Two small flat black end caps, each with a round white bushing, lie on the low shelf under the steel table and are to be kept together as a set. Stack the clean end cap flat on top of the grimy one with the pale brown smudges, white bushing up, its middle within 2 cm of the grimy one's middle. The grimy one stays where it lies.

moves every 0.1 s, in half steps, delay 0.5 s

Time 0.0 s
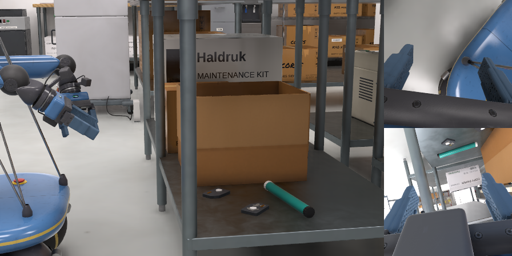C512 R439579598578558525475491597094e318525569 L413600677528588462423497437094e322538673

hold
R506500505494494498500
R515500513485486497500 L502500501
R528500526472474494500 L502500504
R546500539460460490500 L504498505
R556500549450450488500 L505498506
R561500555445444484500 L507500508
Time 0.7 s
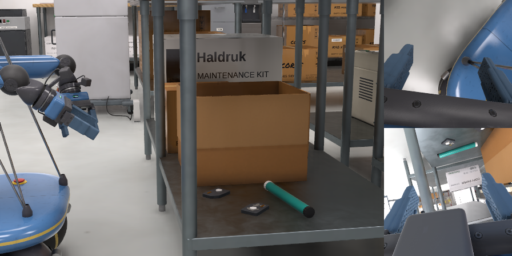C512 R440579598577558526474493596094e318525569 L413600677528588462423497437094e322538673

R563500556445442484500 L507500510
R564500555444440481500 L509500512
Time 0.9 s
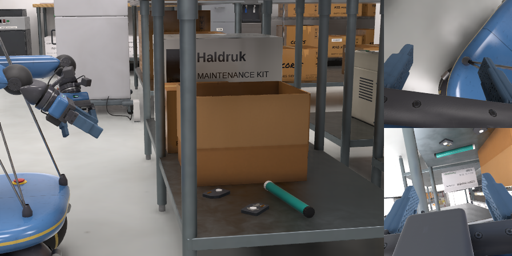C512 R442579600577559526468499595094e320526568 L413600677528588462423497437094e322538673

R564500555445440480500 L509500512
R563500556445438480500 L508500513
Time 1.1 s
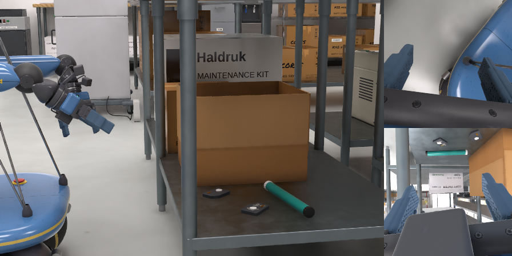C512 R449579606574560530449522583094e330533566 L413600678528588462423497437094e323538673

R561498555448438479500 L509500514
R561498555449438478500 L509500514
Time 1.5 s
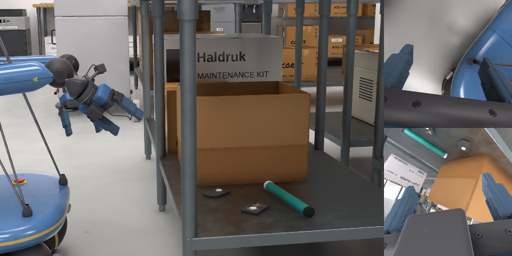C512 R461579617569564535428554543094e344540568 L415600680528588462423497437094e325539672

R562500554452436474500 L512500514
R564498555453436473500 L510500513
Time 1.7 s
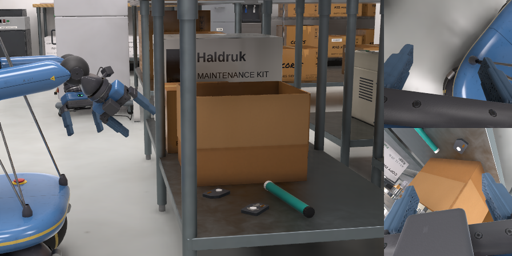C512 R468579623566566537426566514094e353543570 L416600681528588462423497437094e326540672

R562498554455434474500 L509500514
R561500555456434472500 L509498514
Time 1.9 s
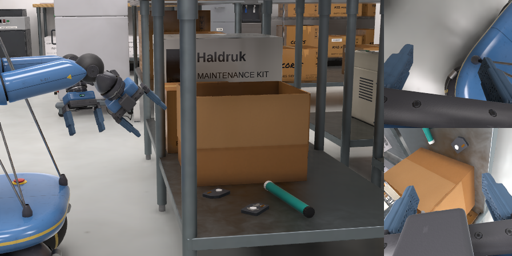C512 R477579631562568540436573476094e367546576 L417600683528588462423497437094e329541672

R561500552457434471500 L509498514
R561498552459434472500 L509500512
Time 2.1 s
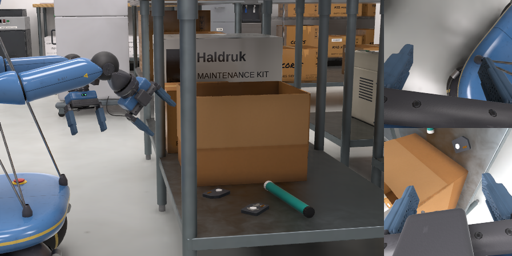C512 R482580635559569542447572455094e372547578 L418600685528588462423497437094e330541672

R561498552460432470500 L507500510
R561500552460432470500 L507500510
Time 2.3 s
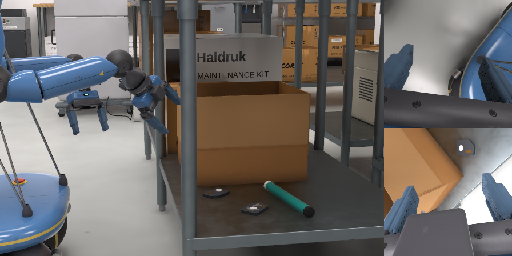C512 R489580641556571543468566432094e381547582 L419600686528588462423497437094e332542672

R559500551463434470500 L506500509
R556498549466438472500 L505500506
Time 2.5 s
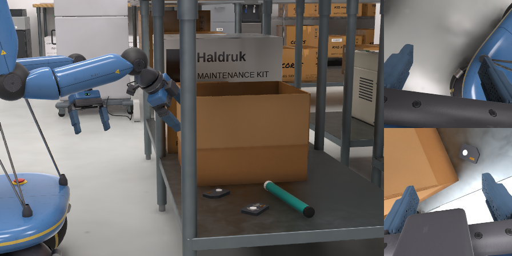C512 R496580647552572545494556417094e391546586 L420600688528588462423497437094e333542673

R544498538472450477500 L504500505
R531498525482464484500 L502498504
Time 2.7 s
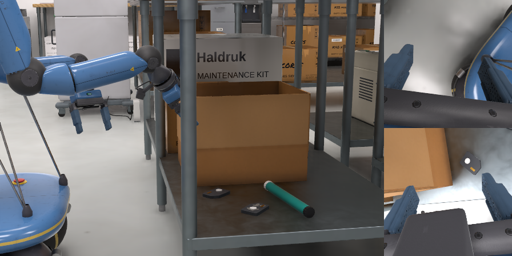C512 R503580653548574546522541412094e400543591 L421600689528588462423497437094e335543673

R516498512490480490500 L502498501
hold
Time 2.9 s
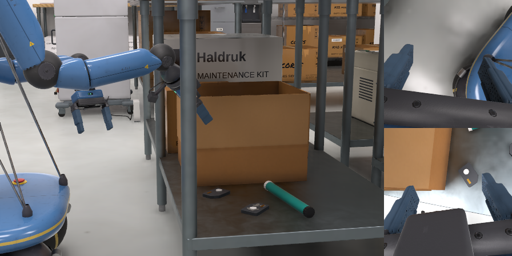C512 R511580661544576548554520418094e413538598 L422600690528588462423497437094e337543673

R500500500 L500500500
R500500500500500500500
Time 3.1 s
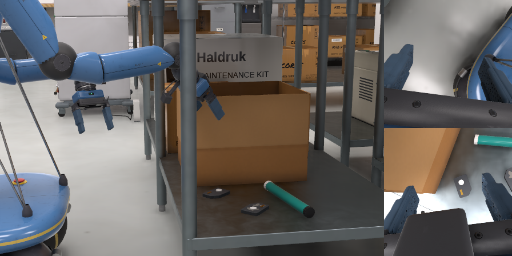C512 R516580665541577548570506429094e420533601 L423600691528588462423497437094e337543674

hold
hold
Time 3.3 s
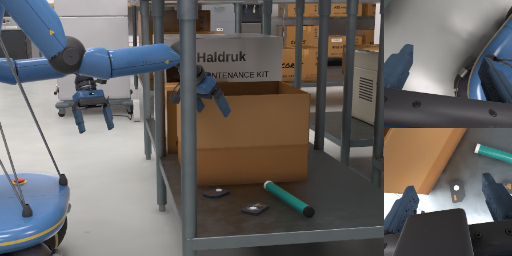C512 R518580667540578548576500436094e423531603 L423600691528588462423497437094e337543674

R500502500 L500502500
R500510500e500510500 L500510500e500510500
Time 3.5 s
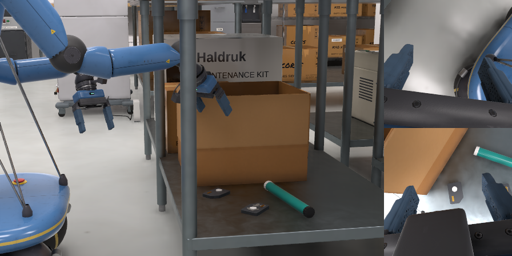C512 R518580667540578548577500436094e423531603 L423600691528588462423497437094e337543674

R500520500e500522500 L500520500e500522500
R500530500e500532500 L500530500e500532500
R500538500e500538500 L500538500e500538500
R500546500e500542500 L500546500e500542500
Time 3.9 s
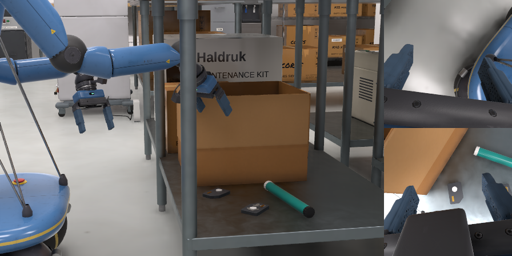C512 R519580667540578548577500436094e423531603 L423600691528588462423497437094e337543674

R500550500e500542500 L500550500e500542500
R500548500e500540500 L500548500e500542500
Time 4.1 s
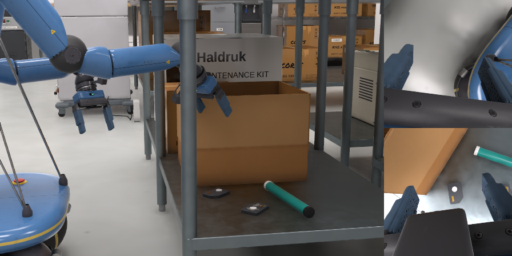C512 R519581667540578548577500436094e423532603 L423601691528588462423497437094e337544674

R500542500e500540500 L500542500e500540500
R500538500e500540500 L500538500e500540500
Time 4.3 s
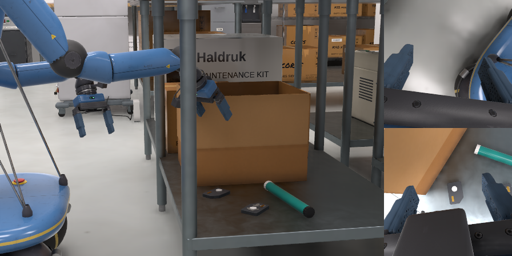C512 R519584667540578548577500436094e423535603 L423604691528588462423497437094e337548674

R500536500e500540500 L500536500e500540500
R500540500e500540500 L500538500e500540500
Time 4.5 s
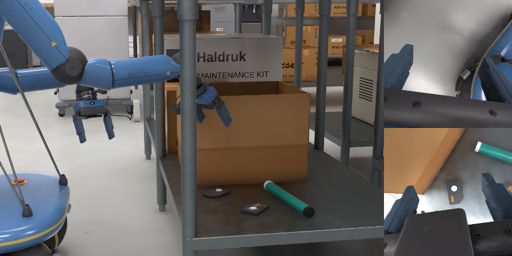C512 R519591667540578548577500436094e423542603 L423611691528588462423497437094e338555674

R500538500e500540500 L498538499e500540500
R500540500e500542500 L498540499e500540500
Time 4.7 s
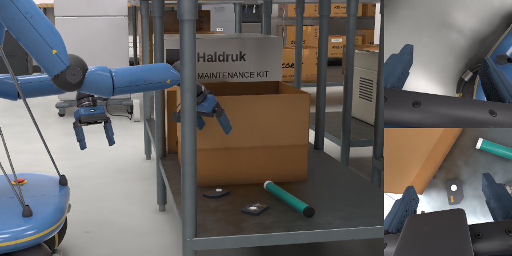C512 R519595667540578548577500436094e423544603 L423615691528588462423497437094e338557674

R500542500e500542500 L500542500e500542500
R498540499e500542500 L500540500e500542500
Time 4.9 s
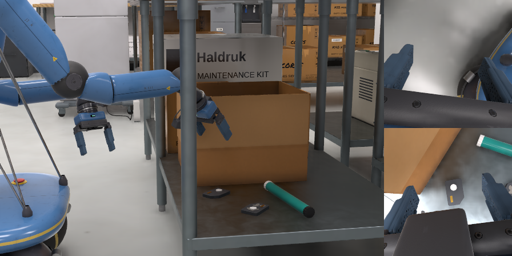C512 R519600667540578548577500436094e423551603 L423620691528588462423497437094e338563674

R500538500e500542500 L500540500e500540500
R500540500e500540500 L500540500e500540500
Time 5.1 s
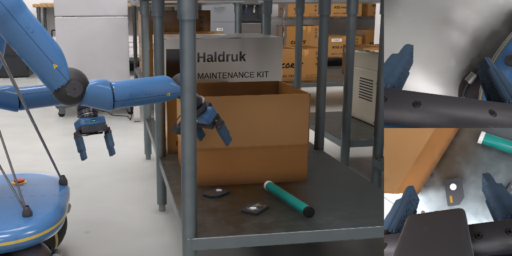C512 R519605667540578548577500436094e423555603 L423625691528588462423497437094e338568674

R500540500e500540500 L500540500e500540500
R500540500e500540500 L500540500e500540500
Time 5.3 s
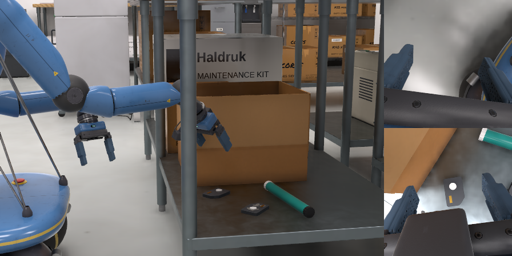C512 R519608667540578548577500436094e423557603 L423628691528588462423497437094e337570674

R500538500e500540500 L500538500e500540500
R500538500e500540500 L500538500e500540500
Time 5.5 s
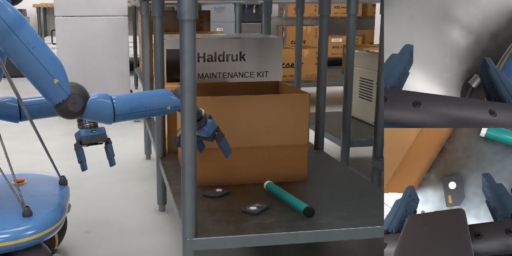C512 R518613667540578548577500436094e423562603 L423633691528588462423497437094e338575674

R500538500e500540500 L500538500e500540500
R500540500e500540500 L500540500e500540500
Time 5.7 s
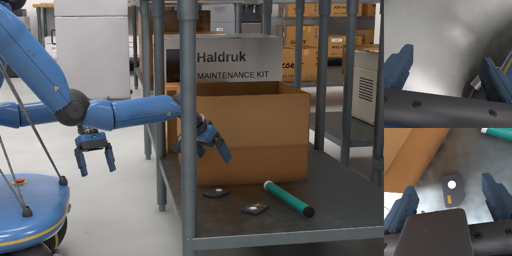C512 R519617667540578548577500436094e423566603 L423637691528588462423497437094e338579674

R500538500e500540500 L500538500e500540500
R500532500e500540500 L500532500e500540500
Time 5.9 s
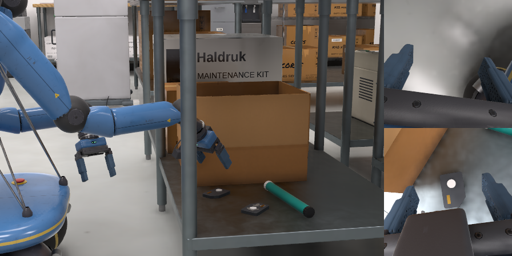C512 R519622667540578548577500436094e423571603 L423642691528588462423497437094e338584674

R500524500e498538499 L500524500e498538499
R498514499e498524499 L500514500e498522499
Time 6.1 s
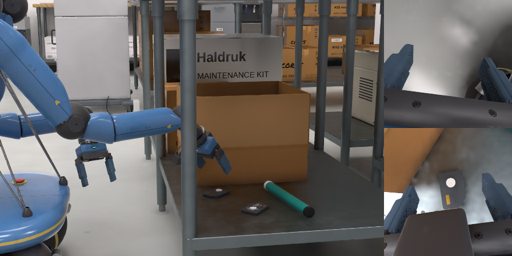C512 R519626667540578548577500436094e423575603 L423646691528588462423497437094e338588674

hold
R500500500
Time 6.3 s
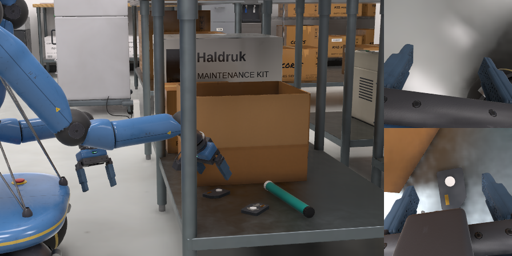C512 R519630667540578548577500436094e423580603 L423650691528588462423497437094e338592674

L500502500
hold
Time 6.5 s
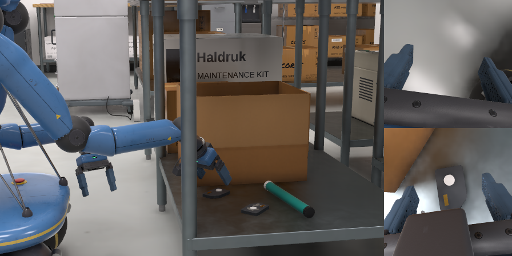C512 R519635667540578548577500436094e423586603 L423655691528588462423497437094e337599674

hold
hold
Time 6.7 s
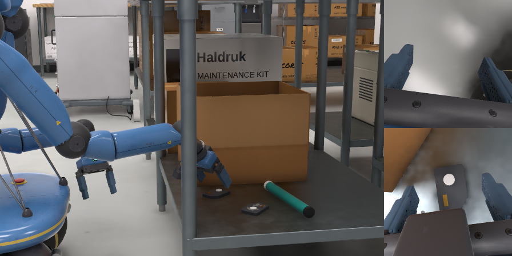C512 R518636667540578548577500436094e423587603 L423656691528588462423497437094e337600674

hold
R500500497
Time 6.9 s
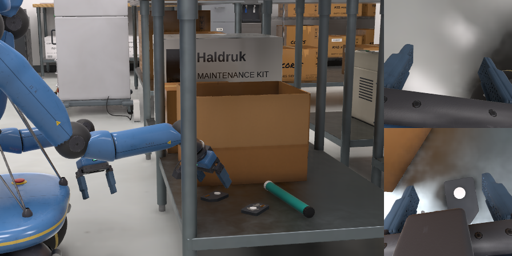C512 R518636667540578548577500436094e423587603 L423656691528588462423497437094e337600674

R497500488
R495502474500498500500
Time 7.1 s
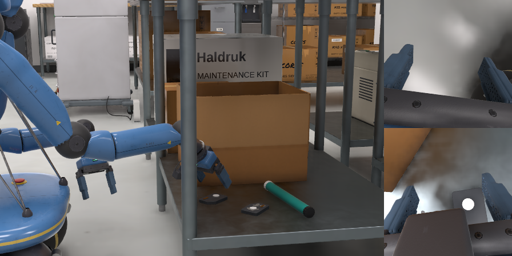C512 R518636667540578548577500436094e423587603 L423656691528588462423497437094e337600674

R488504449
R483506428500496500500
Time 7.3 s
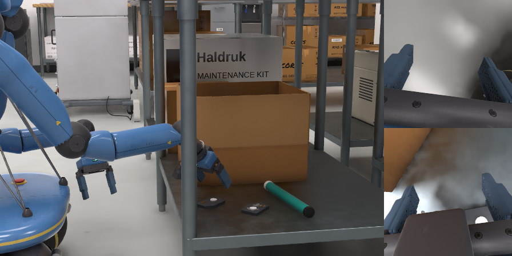C512 R518636667540578548577500436094e423587603 L423656691528588462423497437094e337600674

R481508419
R483506423500496500500
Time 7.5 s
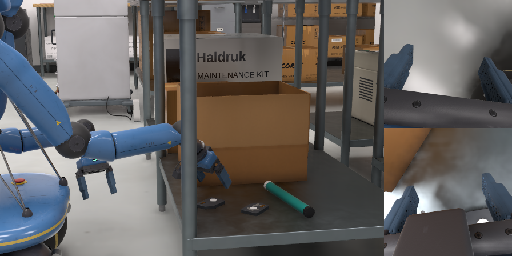C512 R518636666540578548577500436094e423588602 L423656691528588462423497437094e337600674

R487506441
R493504462
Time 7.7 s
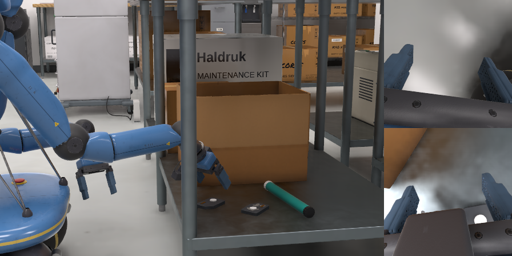C512 R518636662540578548577500436094e421590599 L423656691528588462423497437094e337600674

R497502483
hold
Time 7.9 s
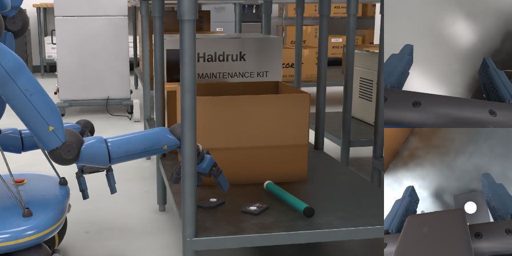C512 R515637654539578549578500438094e417593595 L423656691528588462423497437094e337600674

hold
R504506505500498500492
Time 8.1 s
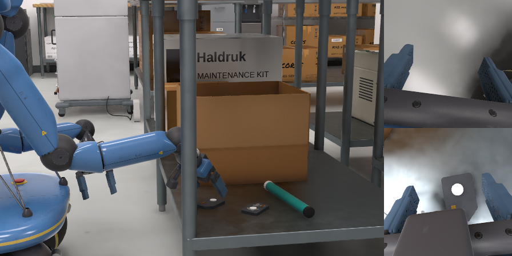C512 R514638646539578549579500438094e414594592 L423656691528588462423497437094e337600674

R507512510500498500483
R510520513
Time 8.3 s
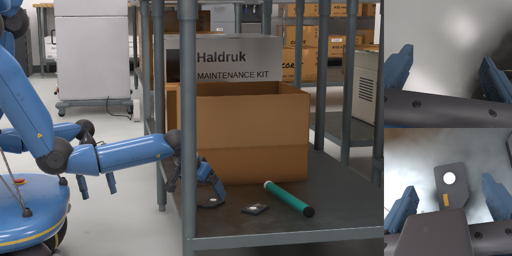C512 R513638642539578549579500439094e414595591 L423656691528588462423497437094e337600674

R510524513500500500480
R509520512
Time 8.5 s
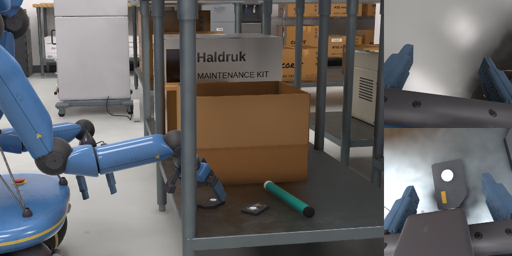C512 R513638642539578549579500439094e414595591 L423656691528588462423497437094e337600674

R507514508
R502508504
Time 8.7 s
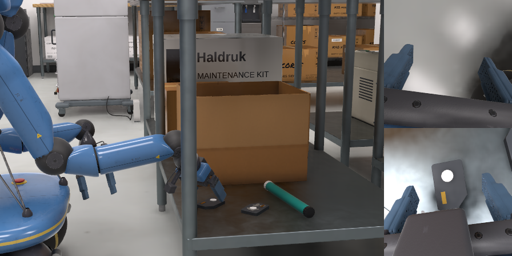C512 R514639643538578550579500439094e415594591 L423656691528588462423497437094e337600674

hold
R500500500
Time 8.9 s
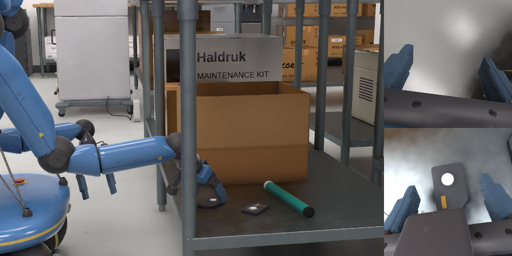C512 R514641644538578550580500439083e416594592 L423656691528588462423497437094e337600674

R500500500500500500469
hold
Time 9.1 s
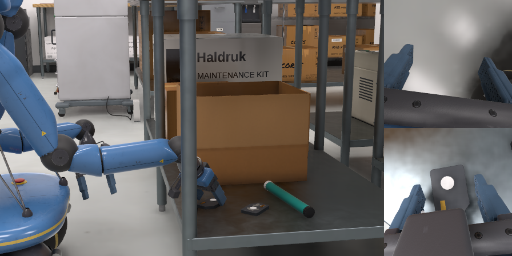C512 R516643645538578550580500439074e417593592 L423656691528588462423497437094e337600674

hold
hold
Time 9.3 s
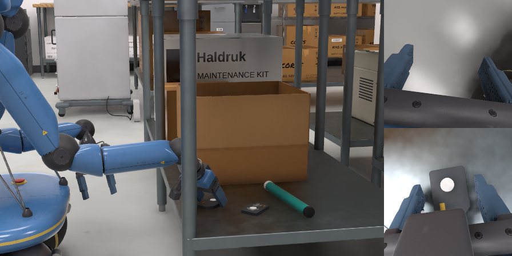C512 R516644646538578550579500439074e417593593 L423656691528588462423497437094e337600674

hold
hold
hold
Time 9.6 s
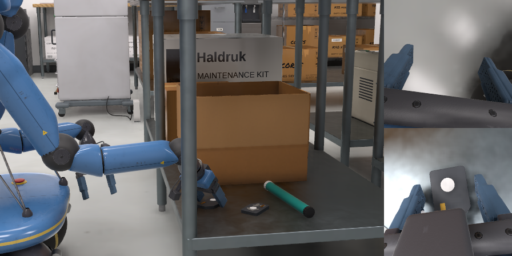C512 R516644646538578550579500439074e417593593 L423656691528588462423497437094e337600674

hold
R503484500
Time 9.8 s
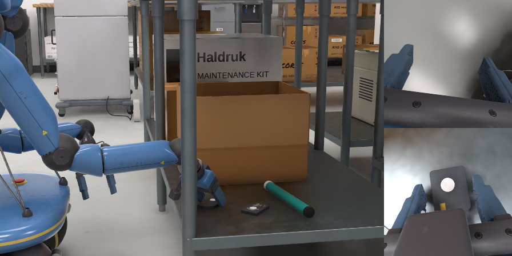C512 R516644646538578550579500439061e417593593 L423656691528588462423497437094e337600674

R507468498500502500500
R527458487500514500500
